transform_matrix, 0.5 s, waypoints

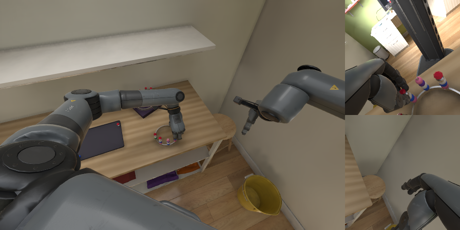R 520 -144 1074, 0 0 -100, 96 -28 0, 96, tips 17 -13 122, 29 106 123, 6 107 125, -18 107 121. L 469 150 865, 0 0 -100, 74 67 0, 6, tips 17 -36 123, 24 -58 125, 6 -58 124, -14 -43 57. Camera 121 28 1499, 58 23 -78, 36 -93 0
right matrix: 0.278 0.961 -0.001 0.520 0.961 -0.278 0.002 -0.144 0.002 -0.002 -1.000 1.074; gripper: 0.096; thumb: 0.017 -0.013 0.122; index: 0.029 0.106 0.123; middle: 0.006 0.107 0.125; ring: -0.018 0.107 0.121
left matrix: -0.670 0.742 -0.001 0.469 0.742 0.670 0.004 0.150 0.003 0.002 -1.000 0.865; gripper: 0.006; thumb: 0.017 -0.036 0.123; index: 0.024 -0.058 0.125; middle: 0.006 -0.058 0.124; ring: -0.014 -0.043 0.057

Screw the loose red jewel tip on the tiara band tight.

right matrix: 0.278 0.961 -0.001 0.520 0.961 -0.278 0.002 -0.144 0.002 -0.002 -1.000 1.073
left matrix: -0.825 0.565 0.006 0.469 0.565 0.825 0.009 0.150 0.000 0.010 -1.000 0.860; gripper: 0.015; thumb: 0.017 -0.030 0.123; index: 0.025 -0.063 0.125; middle: 0.006 -0.064 0.124; ring: -0.014 -0.042 0.057
